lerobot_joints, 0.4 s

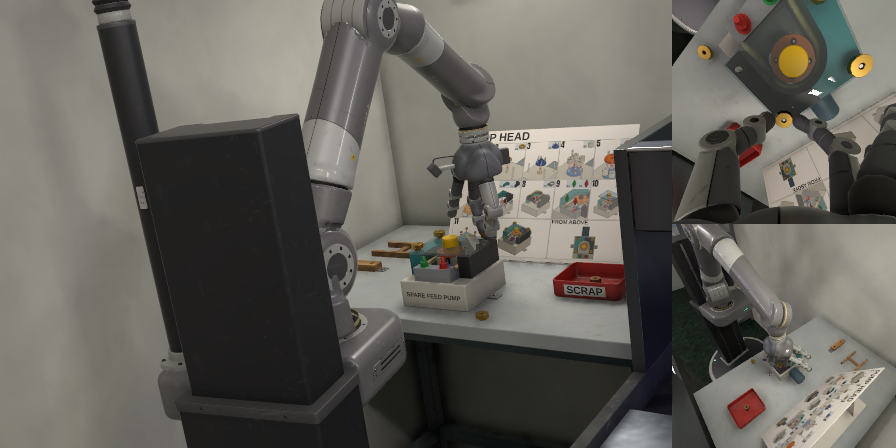R joints 17 26 11 96 -25 69 -61, 611 -84 128, 0 0 -100, 79 61 0, 23, tips 0 -24 176, 30 125 156, 0 22 177, -30 125 156. Torso joints 655. Camera -987 -661 597, 84 48 -24, 46 -87 -16
{"j1.pos": 16.9, "j2.pos": 25.5, "j3.pos": 10.8, "j4.pos": 96.0, "j5.pos": -24.7, "j6.pos": 69.3, "j7.pos": -61.0, "grip.pos": 15, "thumb_x.pos": 0.0, "thumb_y.pos": -23.9, "thumb_z.pos": 175.8, "index_x.pos": 30.3, "index_y.pos": 125.4, "index_z.pos": 156.1, "middle_x.pos": 0.0, "middle_y.pos": 22.1, "middle_z.pos": 177.0, "ring_x.pos": -30.3, "ring_y.pos": 125.4, "ring_z.pos": 156.0, "t1.pos": 655.2}

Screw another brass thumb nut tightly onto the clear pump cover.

{"j1.pos": 16.0, "j2.pos": 25.5, "j3.pos": 9.7, "j4.pos": 95.9, "j5.pos": -24.2, "j6.pos": 69.4, "j7.pos": -56.1, "grip.pos": 3, "thumb_x.pos": 0.0, "thumb_y.pos": -11.1, "thumb_z.pos": 172.5, "index_x.pos": 30.3, "index_y.pos": 125.3, "index_z.pos": 156.2, "middle_x.pos": 0.0, "middle_y.pos": 12.8, "middle_z.pos": 173.7, "ring_x.pos": -30.3, "ring_y.pos": 126.1, "ring_z.pos": 155.3, "t1.pos": 655.1}
